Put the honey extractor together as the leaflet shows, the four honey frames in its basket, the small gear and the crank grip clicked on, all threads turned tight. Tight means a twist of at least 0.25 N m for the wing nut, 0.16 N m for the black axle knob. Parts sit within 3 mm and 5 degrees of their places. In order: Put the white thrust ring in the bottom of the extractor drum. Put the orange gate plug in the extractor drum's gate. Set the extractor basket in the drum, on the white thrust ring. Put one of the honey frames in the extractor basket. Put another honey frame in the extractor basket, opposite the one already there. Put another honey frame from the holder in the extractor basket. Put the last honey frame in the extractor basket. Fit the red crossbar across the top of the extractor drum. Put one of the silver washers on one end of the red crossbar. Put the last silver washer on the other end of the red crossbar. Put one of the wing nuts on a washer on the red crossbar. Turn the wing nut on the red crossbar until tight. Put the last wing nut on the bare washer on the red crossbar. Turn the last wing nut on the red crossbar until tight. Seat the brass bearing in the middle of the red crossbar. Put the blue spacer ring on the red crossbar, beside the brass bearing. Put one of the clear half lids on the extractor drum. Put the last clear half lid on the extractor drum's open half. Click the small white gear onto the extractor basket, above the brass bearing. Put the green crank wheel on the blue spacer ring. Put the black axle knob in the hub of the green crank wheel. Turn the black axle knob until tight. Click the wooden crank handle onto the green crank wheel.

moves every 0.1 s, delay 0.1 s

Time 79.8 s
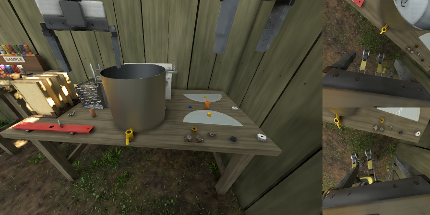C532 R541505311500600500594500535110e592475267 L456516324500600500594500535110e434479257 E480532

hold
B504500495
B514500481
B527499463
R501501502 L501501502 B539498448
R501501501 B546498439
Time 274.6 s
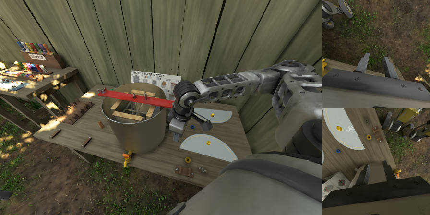C544 R520603310500600500456500410038e589539319 L362620264500600500401500513040e376540198 E472544

R539550486500498500500
R539550486500498500500
R540550486500498500500
R541549486500498500500
R541549486500498500500
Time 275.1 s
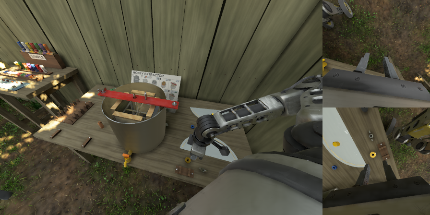C544 R541630303500600500459500409038e604542306 L362620264500600500401500513040e376540198 E472544

R538549487501498500500
R532548489501498500500e499508500
R520540493500498501500e493512505
R508528498
R502515499
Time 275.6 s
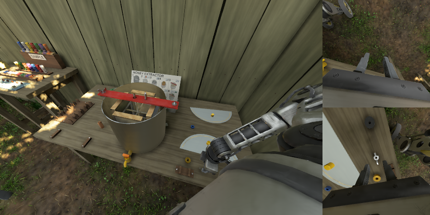C544 R557654297500600500462500407038e605545303 L362620264500600500401500513040e376540198 E472544

hold
hold
hold
hold
R501506500
R501512499500499499500
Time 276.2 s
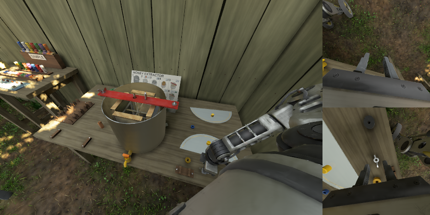C544 R557657297500600500462500407038e604547304 L362620264500600500401500513040e376540198 E472544

R501516499
R501516500500499500500
R500515500
R500513500
R499507500
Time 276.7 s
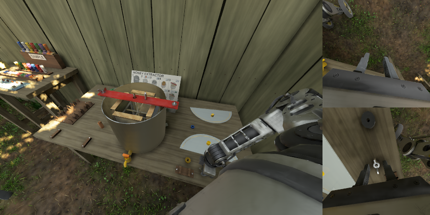C544 R558665297500600500463500407038e601552305 L362620264500600500401500513040e376540198 E472544

R500502500
hold
R500500500500500500462
hold
hold
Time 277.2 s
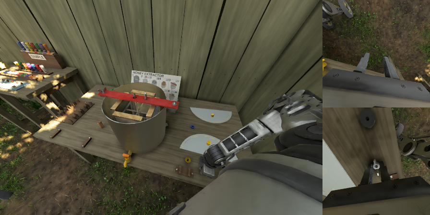C544 R558666297500600500463500407017e600554306 L362620264500600500401500513040e376540198 E472544

hold
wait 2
R500490500
R499478501
R496463505500498500500
R492453510500496500500
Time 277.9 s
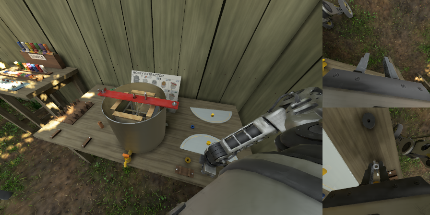C544 R557660297500600500464500407017e602551305 L362620264500600500401500513040e376540198 E472544

R485449518500494500500
R479450526500491500500
R476452530499489500500
R475453532499488500500
R475454534500488499500
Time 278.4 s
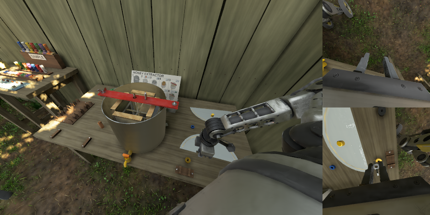C544 R548633309500600500478500402017e608539302 L362620264500600500401500513040e376540198 E472544

R476454534500489499500
R478453533500490500500e489492514
R479451532500490500500
R478451532500490499500
R478452531500490499500
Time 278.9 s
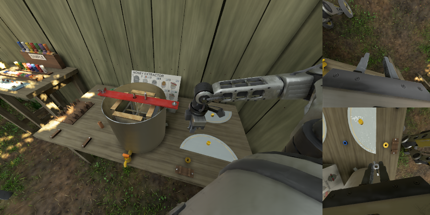C544 R535608327501600500498500400017e603535307 L362620264500600500401500513040e376540198 E472544

R477452531500490500500
R477451530500490500500
R476452529500490500500
R475455528500490500500
R477463525500491501500
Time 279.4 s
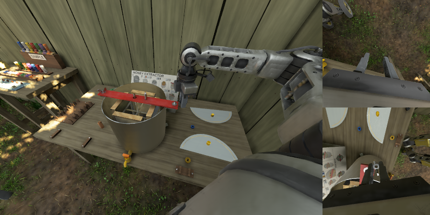C544 R523581343501600500517499401017e592531318 L362620264500600500401500513040e376540198 E472544

R481473520500492501500
R489490512501495500500
R495504505501498500500
hold
R499503501
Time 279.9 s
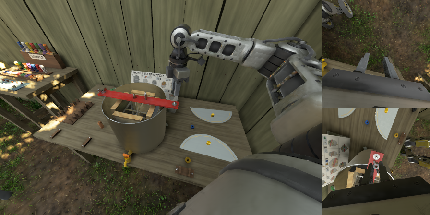C544 R516574350501600500527500404017e582528324 L362620264500600500401500513040e376540198 E472544

hold
hold
R501508499
R501517499
R501521499e503504498
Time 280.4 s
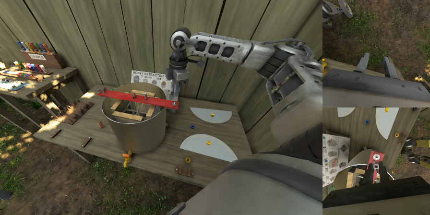C544 R516576350501600500527500404017e582529324 L362620264500600500401500513040e376540198 E472544

R501520499e502503499
R500517499
R500514500
R500511500
R500510500
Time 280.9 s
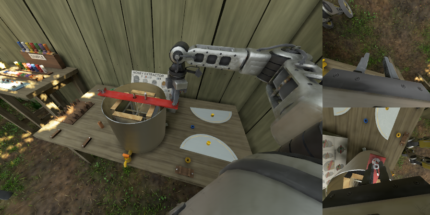C544 R516586350501600500527500404017e583531323 L362620264500600500401500513040e376540198 E472544

R500509500
hold
hold
R499501500500520500500
R499501501500541500500
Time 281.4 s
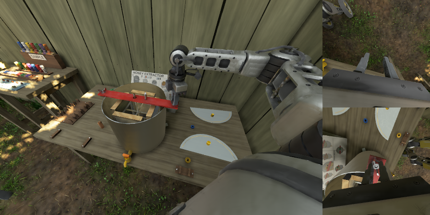C544 R516588350501600500524500403017e583532323 L362620264500600500401500513040e376540198 E472544

R499501501500550501500
R500501501500551501500
R500501501500551500500e501497500
R500501501500551500500
R500501501500551500500
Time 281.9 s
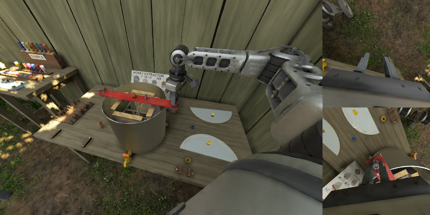C544 R516588350500600500438500421017e583532323 L362620264500600500401500513040e376540198 E472544

R500501501500551500500
R500501500500551500500
R500501500500551500500
R500501500500550500500
R500501500500550500500
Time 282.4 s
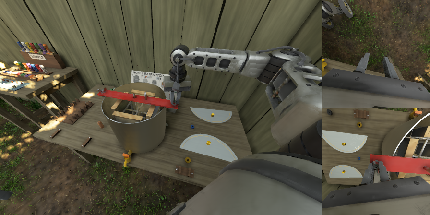C544 R516588350500600500400500502017e583532323 L362620264500600500401500513040e376540198 E472544

R500501500500551500500e500499500
R500501500500551500500
R500501500500551500500
R500501500500547500539
R500501500500530500500
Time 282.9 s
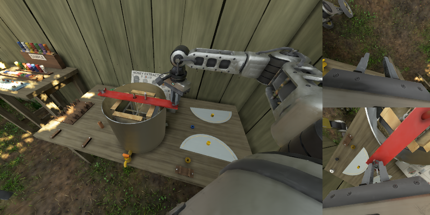C544 R516588350500600500441500581017e583533323 L362620264500600500401500513040e376540198 E472544

hold
R500499500500502500500
hold
hold
hold
R496496507
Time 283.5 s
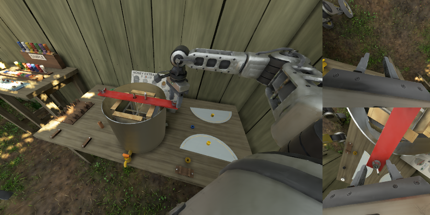C544 R516588350500600500457500590056e584533323 L362620264500600500401500513040e376540198 E472544

R492494512500498500500
R485496506500491500500
R480499497500483500500e484496508
R479499499500478500500
R482500506500478500500
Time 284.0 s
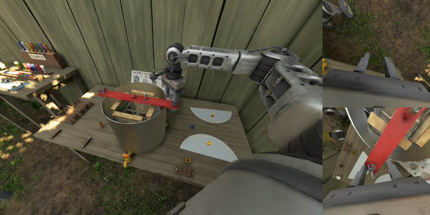C544 R511586352500600500446500584056e578532326 L362620264500600500401500513040e376540198 E472544

R489501510500478500500
R496500513501478501500
R501500513501478501500
R507501512500478500500
R511501505500478500500
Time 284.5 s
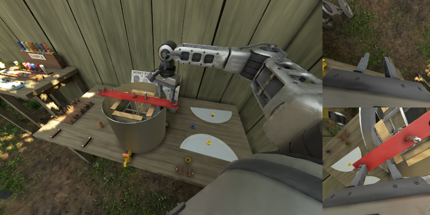C544 R506586356500600500416500555056e572531328 L362620264500600500401500513040e377540198 E472544

R515501498501478500500
R514500490501478500500
R513500484500478499500
R508501477499477499500
R502501474499478500500
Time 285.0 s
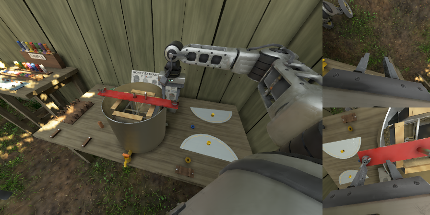C544 R512586354500600501401500517055e578532325 L362620264500600499401500513040e376540198 E472544

R496500475499478500500
R492500477499478500500
R488500483500478500500
R483500490500478500500e487497506
R484500498500478500500
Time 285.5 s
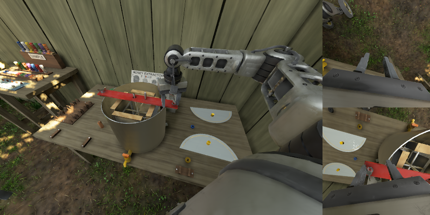C544 R510586343500600500403500476056e580532325 L362620264500600500401500513040e376540198 E472544

R489499506500478500500
R494500511500478501500
R496500513500478501500
R504500513500478500500
R513500510500478500500
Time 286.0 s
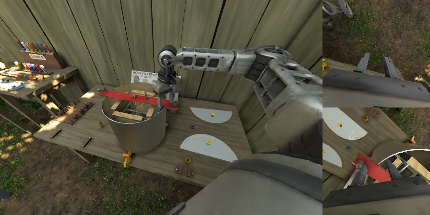C544 R505587346500600500421500439055e575532327 L362620264500600500401500513040e376540198 E472544

R520500503500478500500
R524500497501478500500
R525501491500478499500
R524501488500478499500
R518501484499479500500
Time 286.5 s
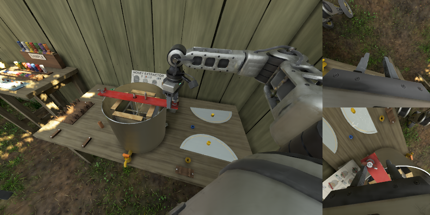C544 R514587346500600501452500412056e583532323 L362620264500600500401500513040e377540198 E472544

R510500481499479500500
R501500482500478499500
R495501484500478499500
R491500490499478500500e494497504
R487500496499477501500
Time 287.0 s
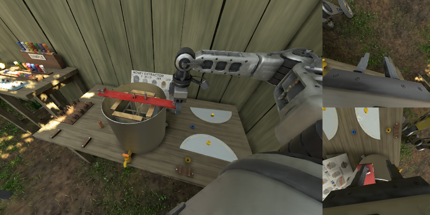C544 R519587338501600501490501400056e588532320 L362620264500600500401500513040e376540198 E472544

R488500504499478500500
R490500509500478500500
R496500515500478500500
R502500520500478501500
R510501520500478501500
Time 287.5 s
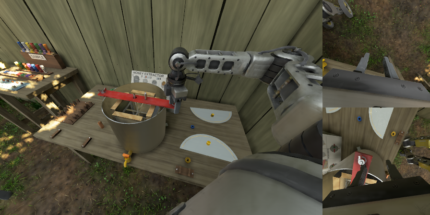C544 R515587341501600500531499405055e584532323 L362620264500600500401500513040e376540198 E472544

R518501517501478500500
R522500514501478500500
R524500511500478500500
R523501504500478500500
R519501495500478499500
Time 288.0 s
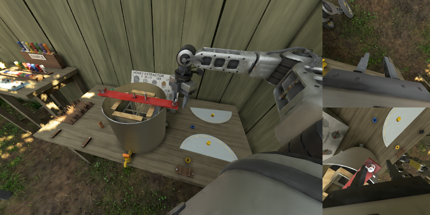C544 R523587348499600500567500426056e589532320 L362620264500600500401500513040e376540198 E472544

R512500489500478499500
R504500486500478499500
R498500486500478500500
R494500489500478500500
R488500494499478500500e493498506
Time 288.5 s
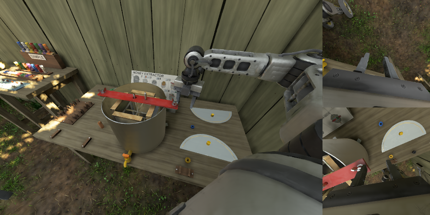C544 R528587344500600501591500458056e594532316 L362620264500600500401500513040e376540198 E472544

R484500502499478500500e487497510
R485500512500478500500
R487500517500477500500
R491500523501478500500
R494501523500480501500
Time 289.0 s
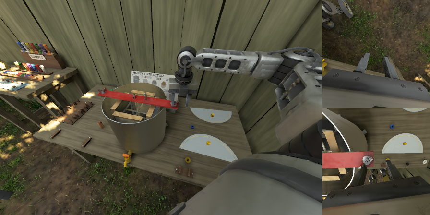C544 R522587345500600499600500495055e588532321 L362620264500600500401500513040e376540198 E472544

R491501510501488501500
R487502496501496500500
R490503493
R497504497
hold
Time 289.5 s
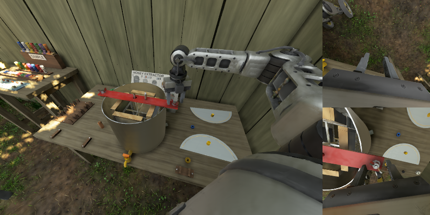C544 R516588350500600500598500518056e583532323 L362620264500600500401500513040e377540198 E472544

R501502500
hold
hold
R500500500500500500460
R500500500500500500460
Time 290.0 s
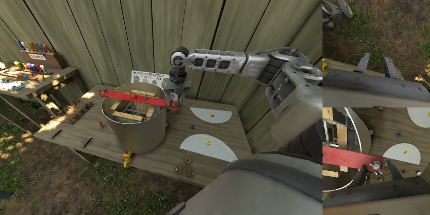C544 R516589350500600500598500518056e583533323 L362620264500600500401500513040e376540198 E472544

R500500500500500500462
hold
hold
hold
R500500500500503500500
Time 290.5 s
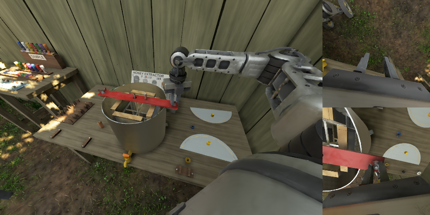C544 R516589350500600500598500518016e583533323 L362620264500600500401500513040e376540198 E472544

R500500500500522500500
R500500500500542500500
R500500500500552500500
R500500500500553500500e501496500
R500500500500554500500
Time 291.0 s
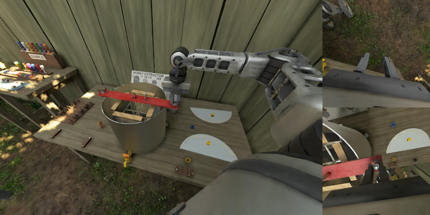C544 R516589350500600500595500468016e583533323 L362620264500600500401500513040e376540198 E472544

R500500500500552500500
R500500500500542500500
R500500500500532500500
R500500500500527500500
R500500500500525500500
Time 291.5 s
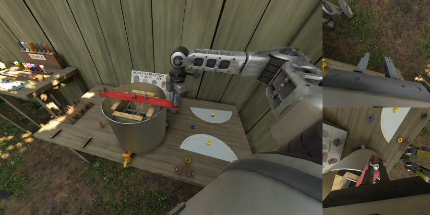C544 R516589350500600500540500409016e583532323 L362620264500600500401500513040e376540198 E472544

R500500500500525500500
R500500500500525500500
R500500500500525500500
R500500500500526500500
R500500500500526500500
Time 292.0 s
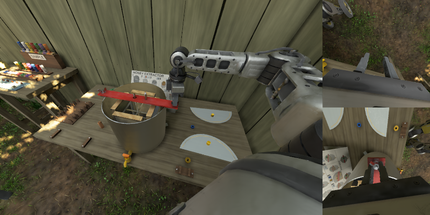C544 R516589350500600500495500400016e583533323 L362620264500600500401500513040e376540198 E472544

R500500500500525500500
R500500500500525500500
R500500500500525500500
R500500500500520500500e501495500
R500500500500491500500e499501500
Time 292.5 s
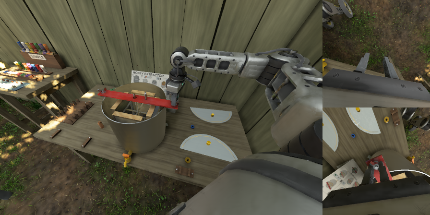C544 R516589350500600500451500413016e583534323 L362620264500600500401500513040e376540198 E472544

hold
hold
hold
hold
R500500500500506500500
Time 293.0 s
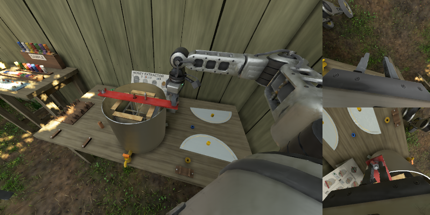C544 R516590350500600500458500409016e583534323 L362621264500600500401500513040e376540198 E472544

R500500500500513500500
R500500500500517500500
R500500500500518500500
R500500500500518500500
R500500500500518500500
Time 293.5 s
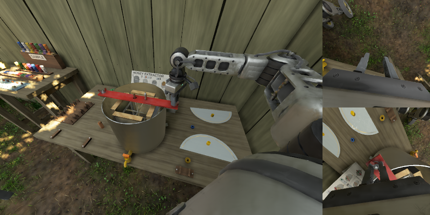C544 R516590350500600500439500421016e583534323 L362621264500600500401500513040e376540198 E472544

R500500500500518500500
R500500500500518500500
R500500500500512500500
R500500500500506500500
hold
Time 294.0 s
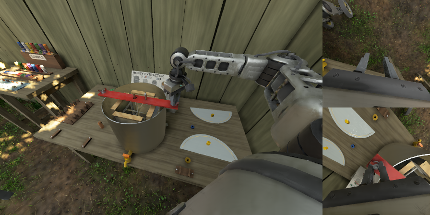C544 R516590350500600500423500436016e583535323 L362621264500600500401500513040e376540198 E472544

hold
R500500500500503500524
hold
hold
hold
R500499500500501500500
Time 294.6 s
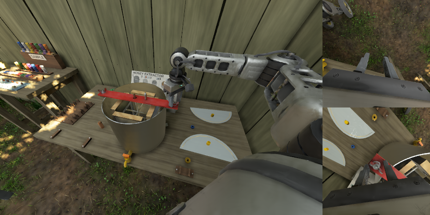C544 R516590350500600500422500438040e583535323 L362621264500600500401500513040e376540198 E472544

hold
R500494500
R500486500
R502480498500499500500
R506478495500496500500
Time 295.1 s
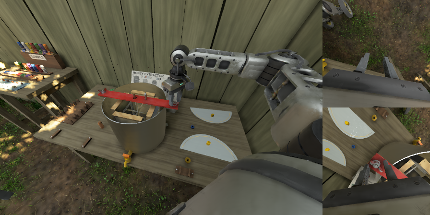C544 R516587350500600500421500439040e583534323 L362621264500600500401500513040e376540198 E472544

R513489489500491500507
R521508482500486500500
R526527475500481500500
R526539471500479500500
R521546469500479501500
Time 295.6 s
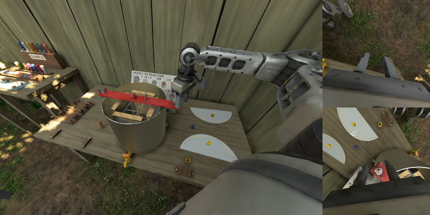C544 R523584344500600500432500427047e593533317 L362621264500600500401500513040e376540198 E472544

R514549470500480501500
R509551470500482501500
R505552470500485501500e503508496
R505552470500488500500
R507550470500491500500
